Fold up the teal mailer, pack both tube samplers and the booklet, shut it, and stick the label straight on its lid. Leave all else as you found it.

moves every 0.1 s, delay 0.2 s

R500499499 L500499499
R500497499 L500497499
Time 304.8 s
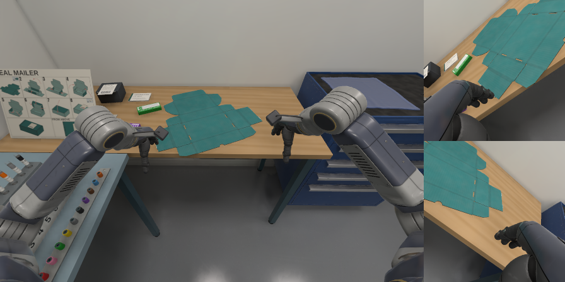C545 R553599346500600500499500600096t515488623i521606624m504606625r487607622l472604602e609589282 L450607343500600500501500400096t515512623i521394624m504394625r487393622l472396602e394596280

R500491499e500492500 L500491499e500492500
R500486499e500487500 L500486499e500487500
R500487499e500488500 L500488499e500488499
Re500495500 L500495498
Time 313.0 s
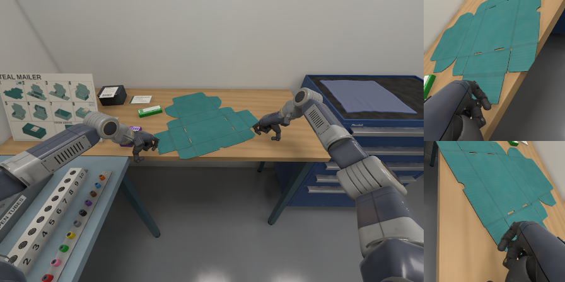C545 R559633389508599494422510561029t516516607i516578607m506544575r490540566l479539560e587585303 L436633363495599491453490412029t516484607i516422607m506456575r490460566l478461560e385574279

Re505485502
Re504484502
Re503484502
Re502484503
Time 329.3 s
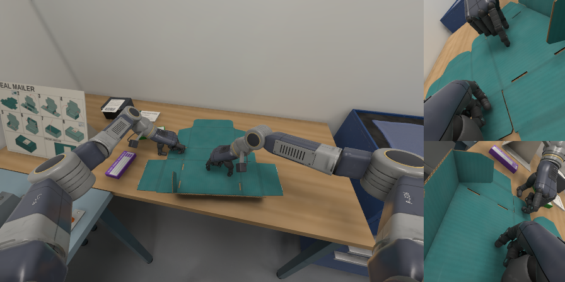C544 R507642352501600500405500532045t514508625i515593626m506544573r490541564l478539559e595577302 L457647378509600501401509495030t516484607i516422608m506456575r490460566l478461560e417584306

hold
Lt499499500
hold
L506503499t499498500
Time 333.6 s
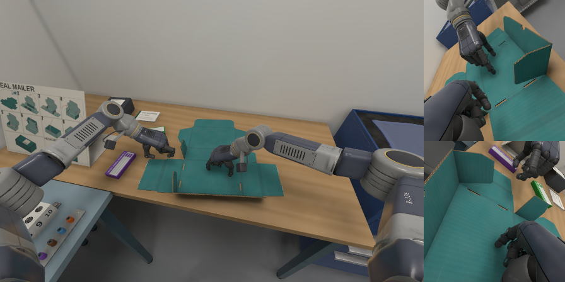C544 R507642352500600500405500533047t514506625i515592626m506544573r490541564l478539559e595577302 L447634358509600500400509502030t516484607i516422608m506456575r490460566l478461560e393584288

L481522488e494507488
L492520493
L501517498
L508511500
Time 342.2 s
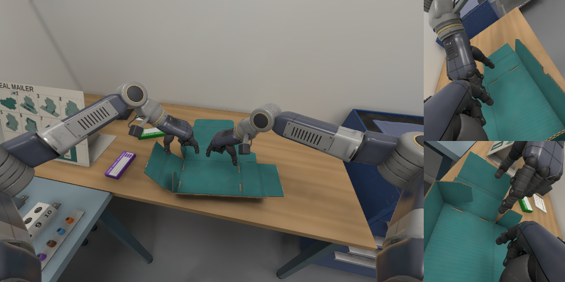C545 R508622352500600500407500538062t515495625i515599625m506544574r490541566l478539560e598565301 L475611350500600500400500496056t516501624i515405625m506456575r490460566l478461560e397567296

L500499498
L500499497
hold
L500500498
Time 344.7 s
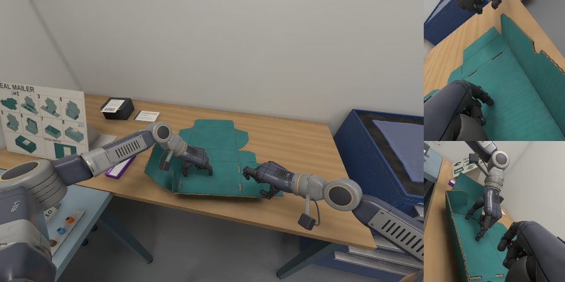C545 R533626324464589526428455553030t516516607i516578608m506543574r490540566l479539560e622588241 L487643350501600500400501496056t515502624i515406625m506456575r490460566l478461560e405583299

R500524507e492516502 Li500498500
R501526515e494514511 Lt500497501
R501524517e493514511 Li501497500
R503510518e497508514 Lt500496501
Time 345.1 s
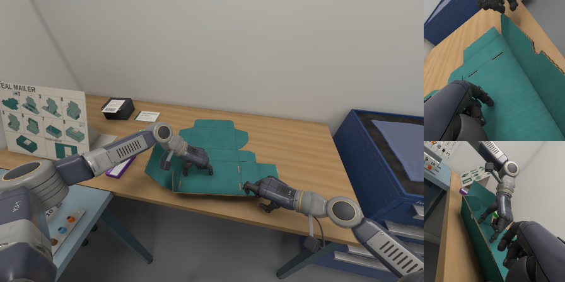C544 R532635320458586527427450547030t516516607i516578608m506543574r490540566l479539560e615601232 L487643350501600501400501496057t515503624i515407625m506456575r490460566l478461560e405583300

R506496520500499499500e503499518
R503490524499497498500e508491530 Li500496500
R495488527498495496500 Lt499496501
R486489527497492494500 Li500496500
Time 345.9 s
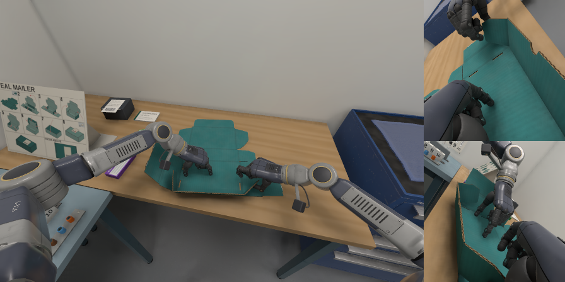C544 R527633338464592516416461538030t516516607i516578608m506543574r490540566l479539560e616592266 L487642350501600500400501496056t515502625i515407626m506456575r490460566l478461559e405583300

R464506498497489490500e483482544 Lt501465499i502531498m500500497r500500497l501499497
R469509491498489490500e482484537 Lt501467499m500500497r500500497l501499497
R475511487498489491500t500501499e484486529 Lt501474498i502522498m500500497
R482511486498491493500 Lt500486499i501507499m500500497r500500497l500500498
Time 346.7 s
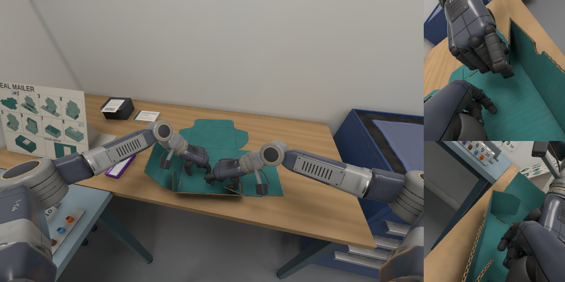C544 R507639333485599502402485514029t515517606i516578608m506543574r490540566l479539560e605581292 L487642350500600500400500495032t516487625i516423626m506456567r490460559l479460553e405582300

R506461513e502477505 Lt499510500i499487500m500499500r499499500l500499500
R513460518499500499500t500499500 Lt499511500i499486500m500500502r499499502l500500502
R521471522499500498500 Lm500501503r500500503l500501503
R531485527 Lt500512500i500486500m500501504r500500503l500501503
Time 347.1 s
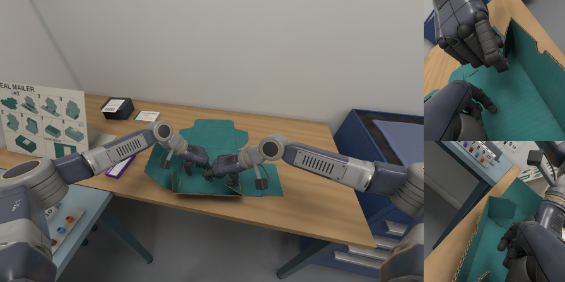C544 R507631334487599502402487513029t516517607i516578608m506543574r490540566l479539560e605575293 L487642350500600500400500495033t516487625i516423625m506455565r490459557l479459552e405582300

R538496531500500499500e505501494 Lm500500504r500501503l501501503
R540504533500500498500e502503497 Lt500513500m500500503r500500503
R539509534e498505501 Lm500500502l501500502
R534515534e494507505 Li499488500m500500502r500500502
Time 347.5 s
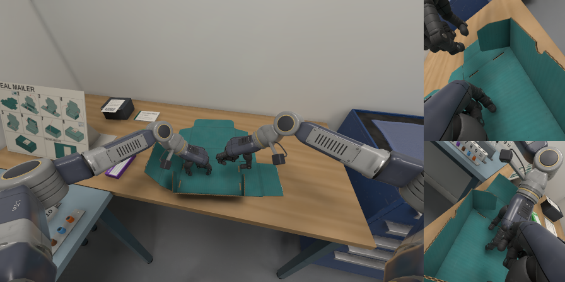C544 R520623345489599501402489513030t516516607i516578608m506543574r490540566l479539560e607573292 L487642350500600501400500495034t516487625i516420626m506456569r490459561l478460555e405583300

R529520535500500499500 Ll500500501
R524527536
R520531536500500499500 Lm500500501l500500501
R516531530 Li500492499r500500501
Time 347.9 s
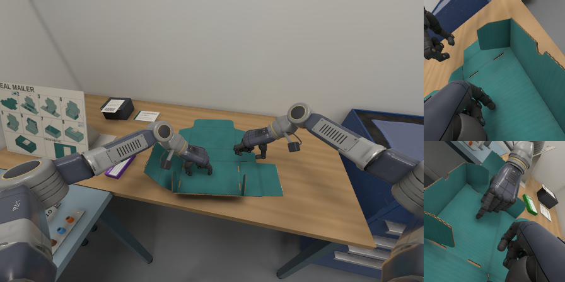C544 R537630362490600501401490513030t516516607i516578608m506543574r490540566l479539560e602578295 L487642350500600500400501496039t515489625i515414626m506456572r490459564l479460558e405583300

R511528523
R504525513
R497520505e490505505
R492511502
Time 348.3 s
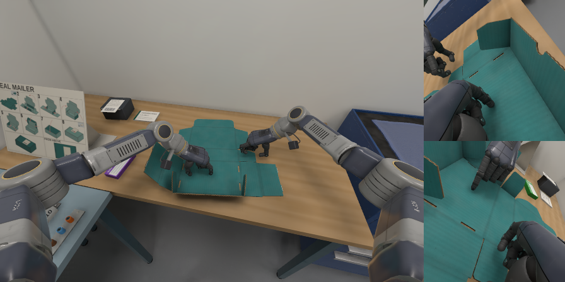C545 R543643373491600501401491513030t516516607i516578608m506543574r490540566l479539560e593584301 L487642350499600500400499496043t515490625i515408625m506456573r490459565l479460558e405582300

R489503501
R489502500
R491502501
R493502501
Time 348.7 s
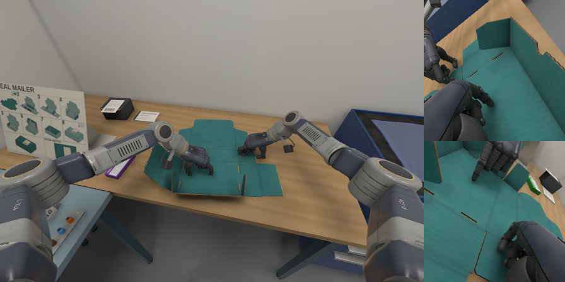C544 R540647374491600501401491513030t516516607i516578608m506543574r490540566l479539560e591584302 L487642350499600501400499496043t515490625i515408625m506456573r490459565l479460558e405582300

Rt500501500
hold
hold
R496501500t499502499
R497500500
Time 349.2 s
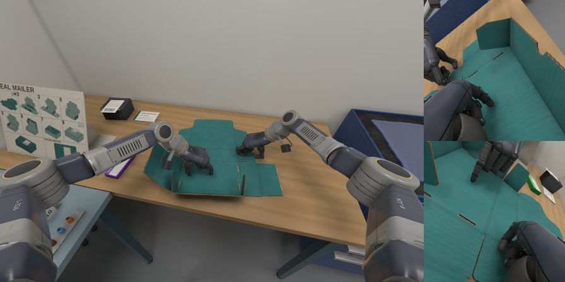C544 R539647375492600502401492513031t517515607i516578608m506543574r490540566l479539560e590584303 L487642350499600501400499496043t515490625i515408625m506456573r490459565l479460558e405582301

R497496500t499503499
R496491500
R494486500
R491483500
R488480501
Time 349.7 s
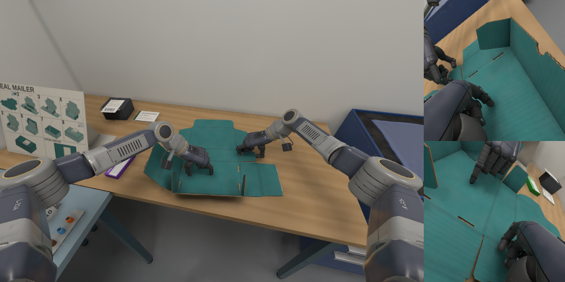C544 R539645374492600501401491513030t516515607i516578608m506543574r490540566l479539560e591583302 L487642350499600500400499496043t515490625i515408625m506456573r490459565l479460558e405582300

R484479501
R479480501e497488506
R475482500
R470486501t499503499
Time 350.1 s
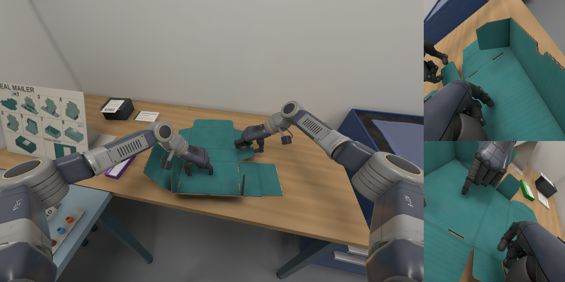C544 R535635375492600502401492513030t516515607i516578608m506543574r490540566l479539560e592578303 L487642350499600501400499496043t515490625i515408625m506456573r490459565l479460558e405582300

R465492501t499503499
R463500501
R464509501e483502510
R468518502t500498501
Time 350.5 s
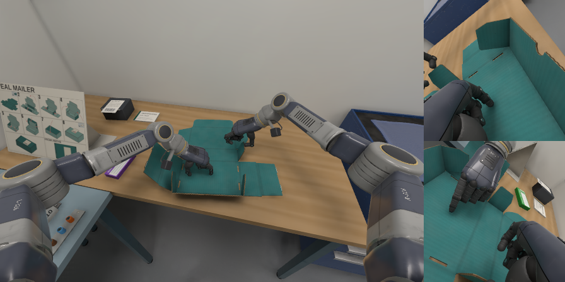C544 R523629376492600502401491513026t515520605i516578608m506543574r490540566l479539560e587576307 L487642351499600501400499495043t515490625i514408625m506456573r490459565l479460558e405582301

R473523502t500495501
R477523501t500495501
R482520500
R487518500
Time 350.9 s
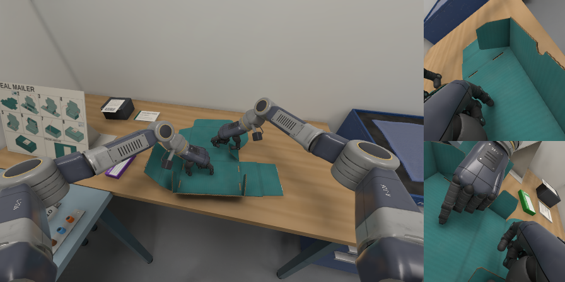C545 R512635375492600501401492513028t515518606i516578608m506543574r490540566l479539560e582577309 L487642350499600500400499496043t516490625i515407625m506456573r490459565l479460558e405582300

R491515501t501498500
R494511501
R496504500
R499484498e506489501
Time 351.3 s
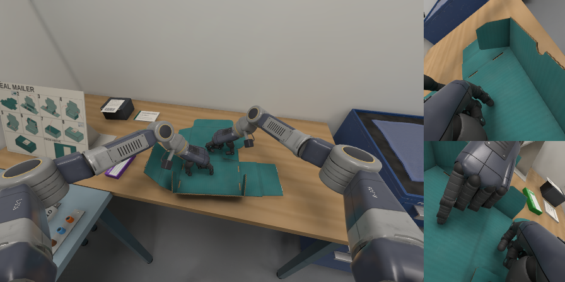C544 R508643376491600501401491513030t516515607i516578608m506543574r490540566l479539560e577582310 L487642350499600500400499496043t515490625i515407625m506456573r490459565l479460558e405582300

R502464497e513479501
R503454496t500500499e514475501
R503457495t500501500e512478500
R501474497
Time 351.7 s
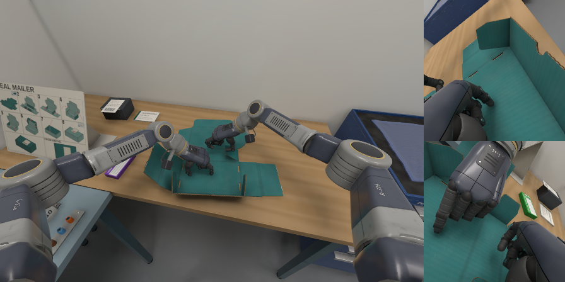C544 R508633374491600502401491513031t516515607i516578608m506543574r490540566l479539560e579578310 L487642350499600500400499496043t515490625i515407625m506456573r490459565l479460558e405582300

R499492500
R499500501
hold
hold
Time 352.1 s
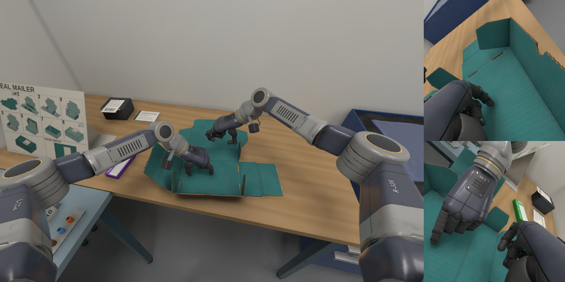C544 R508624373491600501401491513030t516516607i516578608m506543574r490540566l479539560e582572310 L487642350499600500400499496043t515490625i515407625m506456573r490459565l479460558e405582300

hold
hold
R503500501495506502500t499495506i499506508
R508499502491512504500t500491513i499514517
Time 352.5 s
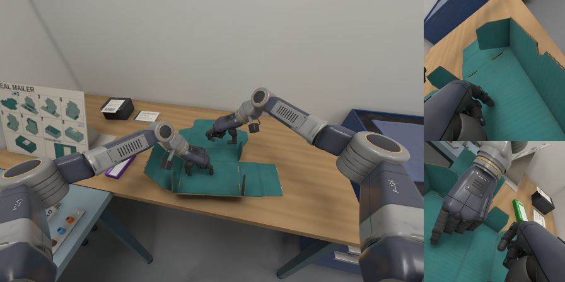C544 R509624373491600501401491513030t516516607i516578608m506543574r490540566l479539560e582572310 L487642350499600500400499496043t515490625i515407625m506456573r490459565l479460558e405582300

R510499503490515505500t498481516i499521515
R509499502490515506500t498478510i500520506
R509499502490515506500t501482503
R509498502490515505500t501491499e511500494
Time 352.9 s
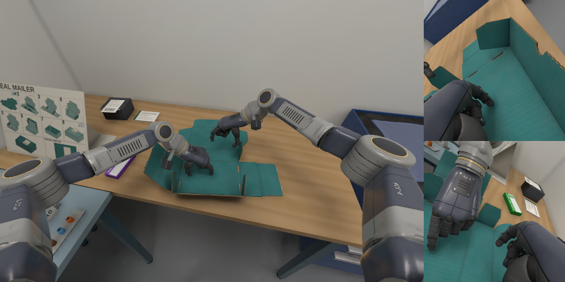C544 R512623374484598491406488531055t515501623i515598625m506543574r490540566l479539560e585573308 L487642350499600500400499496043t515490625i515407625m506456573r490459565l479460558e405582300

R509498501490515505500e512499493
R510499501490515505500e511500494
R510500501490515505500
R509499502490515505500
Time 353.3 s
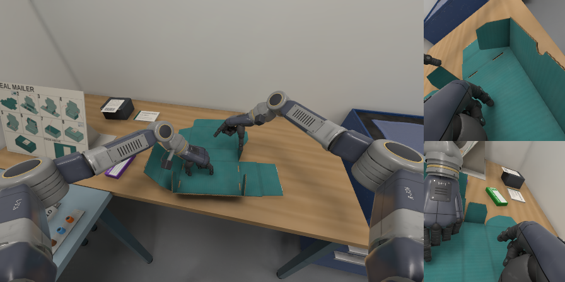C544 R516622374473594481417487554071t515488623i515606624m506543574r490540566l479539560e590574306 L487642350499600500400499496043t515490625i515407625m506456573r490459565l479460558e405582300

R509499502490515505500
R509499501490515506500
R510499501490515506500
R510499501490515505500
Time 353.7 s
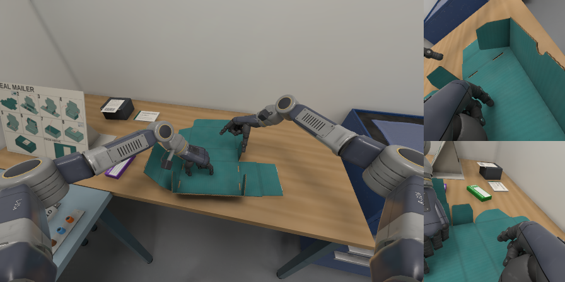C544 R521621374459587475435491575072t515488623i515606624m506543574r490540566l479539560e596575301 L487642350499600500400499496043t515490625i515407625m506456573r490459565l479460558e405582300

R509500501490514505500e510497492
R509500501490515505500
R509499501490515505500
R509499500490515505500
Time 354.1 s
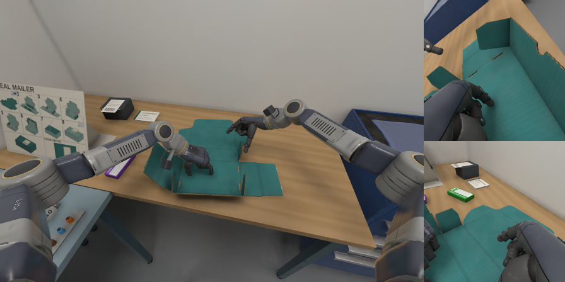C544 R525620374446579473454499589072t515488623i515606624m506543574r490540566l479539560e601574297 L487642350499600500400499496043t515490625i515408625m506456573r490459565l479460558e405582300

R510499500490515505500
R509499500490514505500
R508501501490514505500e508493493
R507505501491515505500
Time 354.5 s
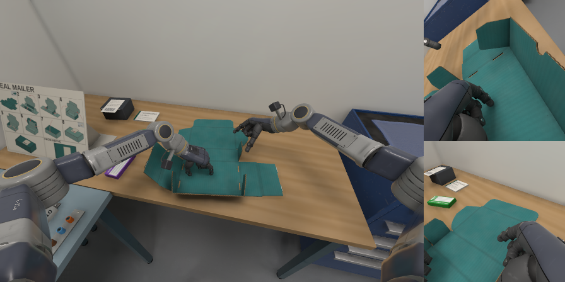C544 R529619374433570475475510596072t515488623i515606624m506543574r490540566l479539560e605573293 L487642350499600500400499496043t515490625i515408625m506456573r490459565l479460558e405582300

R502516500493514505500
R497528499495513505500
R492542499497512505500
R490546498499512505500e496526495
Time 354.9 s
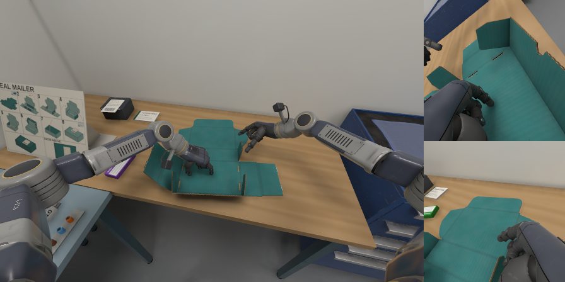C544 R530626374424562483494520598072t515488623i515606624m506543574r490540566l479539560e608575290 L487642350499600501400499496043t515490625i515408625m506456573r490459565l479460558e405582300

R492529490500508507500
R496505483500504509500
R499492485500503510500
R498490490500502511500
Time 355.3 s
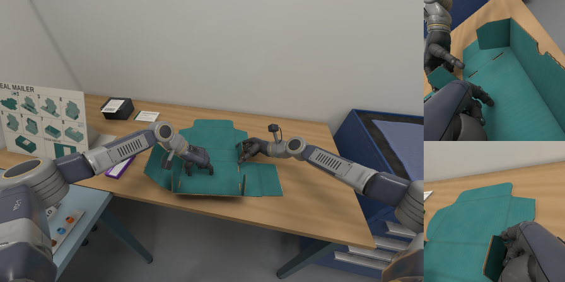C545 R528638372417555492504521598072t515488623i515606623m506543574r490540566l479539560e608584287 L487642350499600500400499496043t515490625i515408625m506456573r490459565l479460558e405582300

R497490492500502511500i500494502
R497489491499502511500i500493503 L494517498
R497486487499502513500i500491504
R497484481499503516500i500490504e502521473
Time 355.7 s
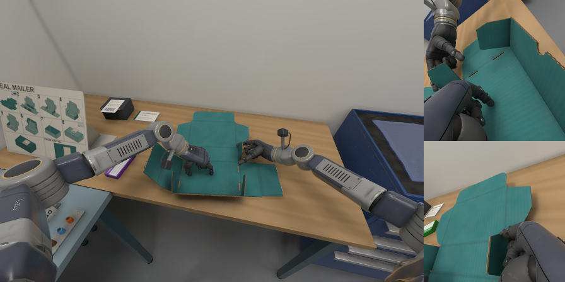C545 R528632367408538496505522597075t515488623i515612621m506543574r490540566l479539560e610593276 L487642350499600500400499496043t516490625i515408625m506456573r490459565l479460558e405582300

R497485477498503515500i500488504
R496488475496502513500i500490503
R495491475496501510500i500490503
R496495474495501508500i498491503
